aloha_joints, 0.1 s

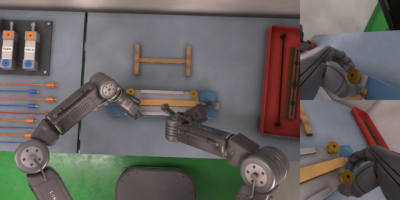R joints 127 11 -136 110 92 -75 143, 491 -115 68, 0 1 -100, 54 -84 0, 35, tips 13 15 105, 20 63 105, 5 63 105, -8 34 55, -18 33 50. L joints 103 37 -113 85 140 -72 -88, 490 116 68, 0 0 -100, 54 84 0, 35, tips 13 -16 104, 20 -63 106, 5 -63 105, -8 -34 55, -18 -33 50. Torso joints 600. Base. Camera 404 35 1240, 11 1 -99, 3 -100 0
[1.804, 0.638, -1.965, 1.489, 2.443, -1.256, -1.540, 0.43, 0.013, -0.016, 0.104, 0.020, -0.063, 0.106, 0.005, -0.063, 0.105, -0.008, -0.034, 0.055, -0.018, -0.033, 0.050, 2.222, 0.194, -2.369, 1.917, 1.611, -1.316, 2.494, 0.44, 0.013, 0.015, 0.105, 0.020, 0.063, 0.105, 0.005, 0.063, 0.105, -0.008, 0.034, 0.055, -0.018, 0.033, 0.050, 0.600, 0.000, 0.000, 0.000]

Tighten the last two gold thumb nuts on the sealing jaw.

[1.982, 0.778, -2.158, 1.785, 2.325, -0.753, -0.895, 0.44, 0.012, -0.015, 0.104, 0.020, -0.063, 0.106, 0.005, -0.063, 0.105, -0.008, -0.034, 0.055, -0.018, -0.033, 0.050, 2.268, 0.393, -2.394, 2.135, 1.211, -1.066, 2.105, 0.43, 0.013, 0.015, 0.105, 0.021, 0.063, 0.105, 0.005, 0.064, 0.105, -0.008, 0.034, 0.055, -0.018, 0.033, 0.050, 0.599, 0.000, 0.000, 0.000]
